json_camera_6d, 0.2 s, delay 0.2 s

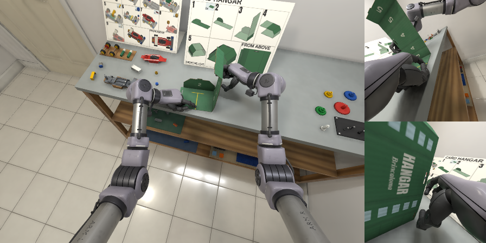R 167 -185 712, -56 18 81, -41 -91 -8, 25, tips 16 19 109, 23 73 110, 5 44 75, -11 40 66, -27 38 59. L -2 -56 738, 39 40 83, -90 35 25, 0, tips 33 -78 95, 27 -111 121, 5 -40 64, -11 -37 59, -27 -36 55. Base. Head -3 64. Camera 1401, 0 -44 -90
{"right": {"position": [0.167, -0.185, 0.712], "rotation": [-0.716, 0.380, -0.585, -0.412, -0.907, -0.084], "gripper": 0.025, "thumb": [0.016, 0.019, 0.109], "index": [0.023, 0.073, 0.110], "middle": [0.005, 0.044, 0.075], "ring": [-0.011, 0.040, 0.066], "little": [-0.027, 0.038, 0.059]}, "left": {"position": [-0.002, -0.056, 0.738], "rotation": [0.189, 0.846, -0.499, -0.902, 0.350, 0.253], "gripper": 0.000, "thumb": [0.033, -0.078, 0.095], "index": [0.027, -0.111, 0.121], "middle": [0.005, -0.040, 0.064], "ring": [-0.011, -0.037, 0.059], "little": [-0.027, -0.036, 0.055]}, "base": [0.000, 0.000, 0.000], "head": [-0.054, 1.118]}

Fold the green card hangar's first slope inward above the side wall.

{"right": {"position": [0.146, -0.180, 0.728], "rotation": [-0.718, 0.380, -0.584, -0.413, -0.907, -0.083], "gripper": 0.025, "thumb": [0.016, 0.019, 0.109], "index": [0.023, 0.073, 0.110], "middle": [0.005, 0.044, 0.075], "ring": [-0.011, 0.040, 0.066], "little": [-0.027, 0.038, 0.059]}, "left": {"position": [-0.003, -0.052, 0.742], "rotation": [0.191, 0.845, -0.500, -0.910, 0.343, 0.231], "gripper": 0.000, "thumb": [0.033, -0.078, 0.094], "index": [0.025, -0.099, 0.125], "middle": [0.005, -0.040, 0.063], "ring": [-0.011, -0.037, 0.060], "little": [-0.027, -0.036, 0.055]}, "base": [0.000, 0.000, 0.000], "head": [-0.055, 1.118]}
